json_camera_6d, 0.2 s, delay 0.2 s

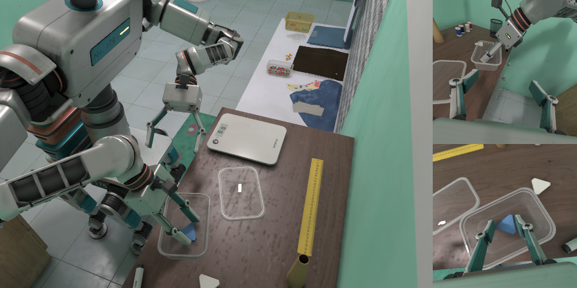R -70 205 803, 52 69 50, -31 70 -65, 51. L -119 10 883, -16 95 -28, -98 -13 14, 122. Camera 751, -2 -68 -73
{"right": {"position": [-0.070, 0.205, 0.803], "rotation": [0.797, -0.186, -0.574, -0.306, 0.696, -0.650], "gripper": 0.051}, "left": {"position": [-0.119, 0.010, 0.883], "rotation": [-0.096, -0.297, -0.950, -0.982, -0.128, 0.139], "gripper": 0.122}}

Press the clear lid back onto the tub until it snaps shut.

{"right": {"position": [-0.069, 0.172, 0.770], "rotation": [0.794, -0.178, -0.581, -0.318, 0.693, -0.647], "gripper": 0.051}, "left": {"position": [-0.119, 0.010, 0.883], "rotation": [-0.096, -0.297, -0.950, -0.982, -0.128, 0.139], "gripper": 0.122}}
